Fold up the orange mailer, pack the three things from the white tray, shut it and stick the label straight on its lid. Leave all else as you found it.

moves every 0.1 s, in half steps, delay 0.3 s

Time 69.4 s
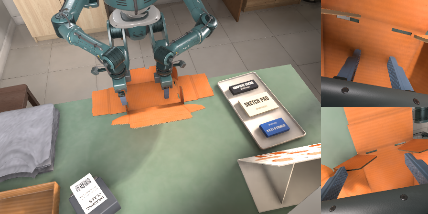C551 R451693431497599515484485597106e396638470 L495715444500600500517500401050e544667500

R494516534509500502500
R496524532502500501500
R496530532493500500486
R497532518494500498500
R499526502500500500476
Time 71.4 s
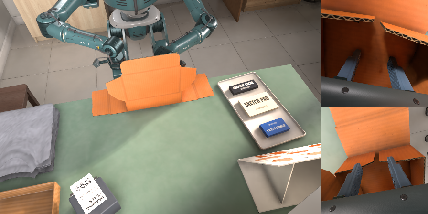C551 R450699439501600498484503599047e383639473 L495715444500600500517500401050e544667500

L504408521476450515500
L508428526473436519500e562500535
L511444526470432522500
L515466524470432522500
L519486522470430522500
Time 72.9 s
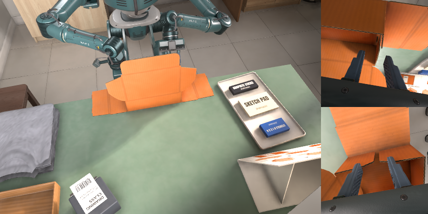C551 R450699439501600498483502599047e382639473 L506693457508576435599498510036e565678521

L511558450
L506546459500500500464
L503526477e498500499
hold
L501502498
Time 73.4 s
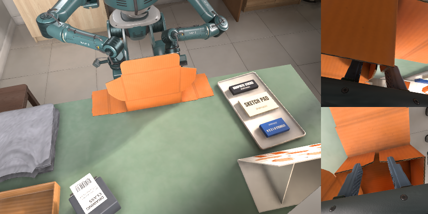C551 R450699439501600498483502599047e382639473 L509707445511574434599500517036e563684524

hold
hold
hold
hold
R492480501507506498460e489486504
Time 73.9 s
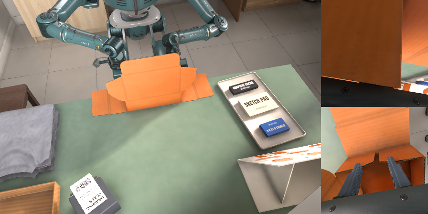C551 R450699439501600498484502599047e382639473 L510709443511574434599500517003e563684523

R479446504510514493460e473476509
R457446510517532481460e443486519
R437474520528550471461
R424494520532558464500
R424496520532560464500
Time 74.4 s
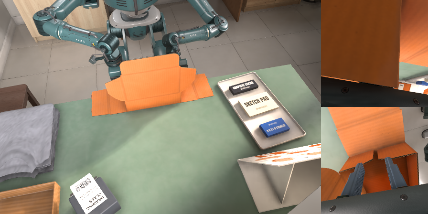C551 R446691440507600504495497600030e377636475 L509709443511574434599500517002e563684523

R424496520532560464500
R427500517535560464500
R429516514535560464500
R434532510532558464500e431520573
R437548507531558466500
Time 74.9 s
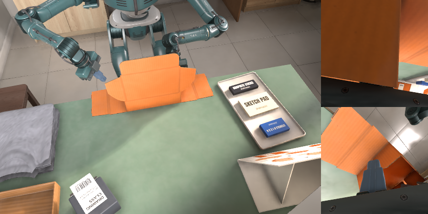C551 R426689445544588518540463584000e351643490 L509709443511574434599500517002e563684523

R438558503531560466500
R439564501532560464500
R439564501531558466500
R444566500529554469500
R453570499524546473500
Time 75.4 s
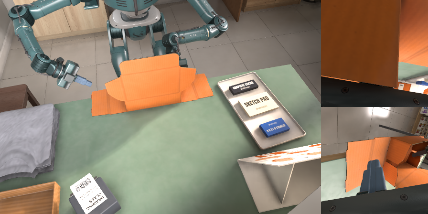C551 R412700447574567509557431545000e338648505 L509709443511574434599500517002e563684523

R479576501515528484500
R505580504
R534558506
R545530507e512528491
R534508506
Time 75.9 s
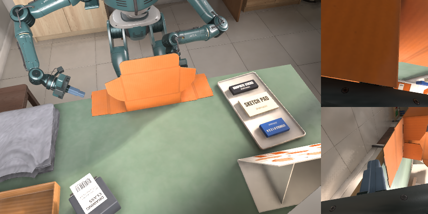C551 R401718447587548490549413508000e333653515 L509709443511574434599500517002e563684523

hold
R501500498
hold
hold
hold
R500500503
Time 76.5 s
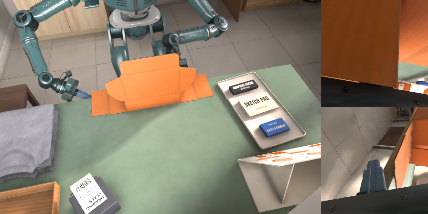C551 R408724448587549490550414508000e336659513 L509709443511574434599500517002e563684523

R500498503
R500498503
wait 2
R514492501
R530480500
R528448496502496501500
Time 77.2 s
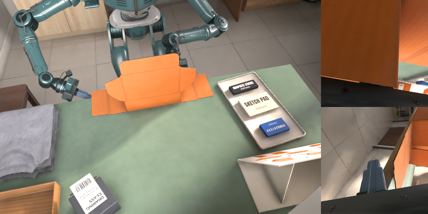C551 R408723449587549490550414508000e336658514 L509709443511574434599500517002e563684523

R518420493502494504500
R520406490504490508500
R534408488507486510500
R548414484510482513500
R558422484512480514500
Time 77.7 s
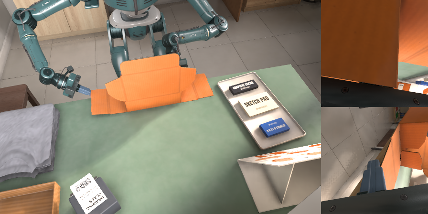C551 R413711448586551493551415508000e335654513 L509709443512574434598500517002e562684523

R568432487511482516500e542484436
R577442491507488518500e544476436
R585452495501494521500
R585464497498498526540
R580482498494502534540
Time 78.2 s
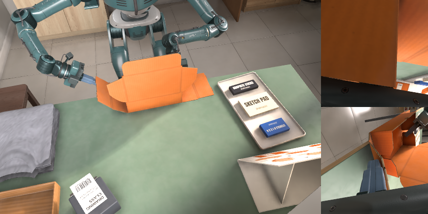C551 R427691445578562511561421510000e343649499 L510709443512574434598500518003e562684523

R568502497490504543540
R549522492482506557540
R534534488474506566540
R533536487473506565500
R538536486471506558500e603454455
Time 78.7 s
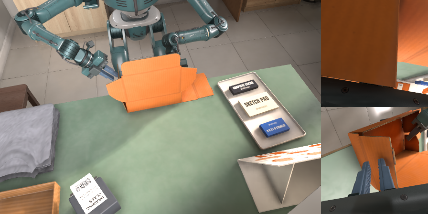C551 R445686444559580509579441513020e355643487 L509709443512574434598500518002e562684523

R538542484466506542500
R530548478461504525500
R511556466454504510500
R501554453450502499500
R496550446450500492500
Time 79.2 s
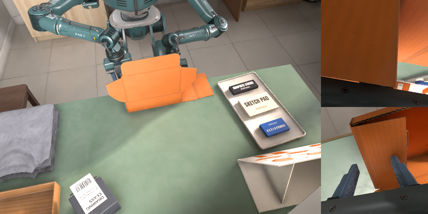C551 R455696440508598480598495517060e381632474 L509709443512574434598500518002e562684523

R493542447458500493478
R491528463474500495500
R487512480490500497464
R489502491
R488500496499502502464
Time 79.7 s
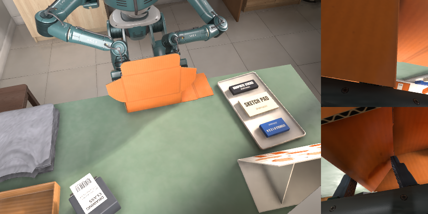C551 R455709428509582444599500516050e380639473 L509709443512574434598500518003e562684523

R494500498
R492502497
L500502500
hold
hold
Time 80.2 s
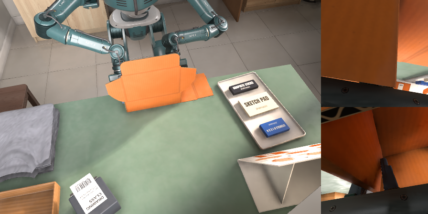C551 R453709427511580442599498517021e378640474 L509709443512574434598500517002e562684523

hold
hold
hold
hold
hold
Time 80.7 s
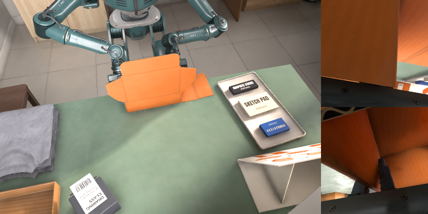C551 R453709427512580441599498517016e377640474 L509709443512574434598500517002e562684523

hold
hold
R501504498502498504510
R503504500504496505509e510490497
R504510501508496506500
R503514502515498507500
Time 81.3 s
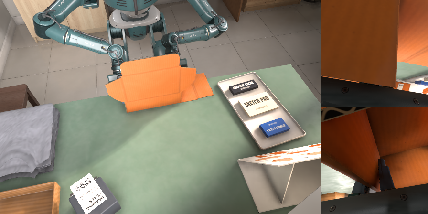C551 R453709427512580441599498517015e377640474 L509709443512574434598500517002e562684523

R502516501518500506500
R502516501518502503490
R499512502512500501491
R496510502506498502490
R494510501503500502490
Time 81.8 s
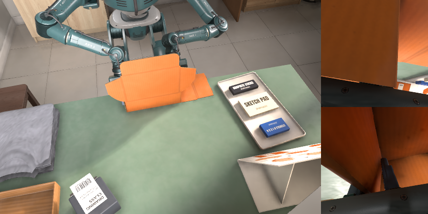C551 R453711427509587451598500518020e380639473 L509709443512574434599500517002e562684523

R494510501502500501491
R497510500502498501493
R497510500500498503493
R500510503500500503495
R502510501502500501495
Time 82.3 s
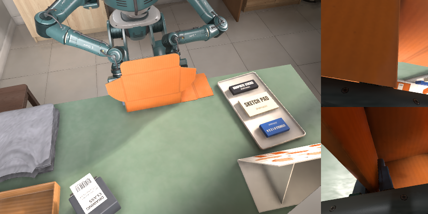C551 R452711427510588453598499518010e379639474 L509709443512574434599500517002e562684523

hold
hold
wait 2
R502512501501498498506
R502516501
R502524501
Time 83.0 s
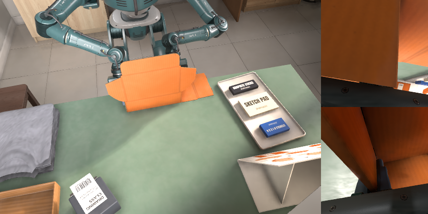C551 R452711427508588453598500518009e380639474 L509709443512574434599500517002e562684523

R502534501502500501506
R500542503
R500546503503498500500
R500542503501498498506
R500536503
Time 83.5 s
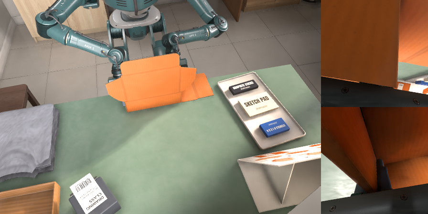C551 R452713427508588453598500518010e380640473 L509709443512574434599500517002e562684523

R500524503e504502498
R502512501e501498498
R502510501
hold
hold
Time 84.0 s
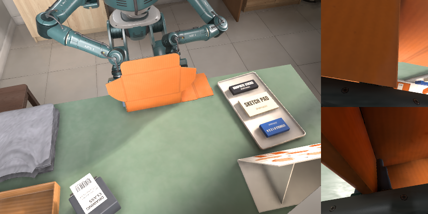C551 R452714427508589454598500518009e380640473 L509709443512574434598500517002e562684523

L500502500500500500500
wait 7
R502510501497498500490 L500500500500500500523
hold
hold
R499510502498500499500
hold
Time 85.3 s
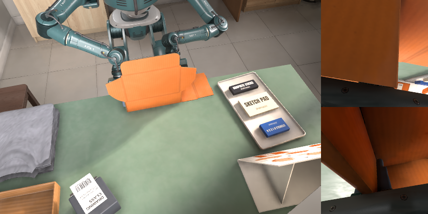C551 R452714427509589454598500519009e380639473 L509709444512574434598500518013e562684523

hold
L498492506
L492460534500502500500
L488426561502500501474
L493410575502500504500
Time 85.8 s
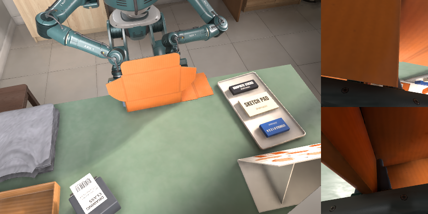C551 R452714427509589455598500519009e380639473 L509708444512574434598500518025e563684523

L506420570503500512500
L544448551507506530500
L580474534512512550500
L603488524515516562500
L604496522516516565500
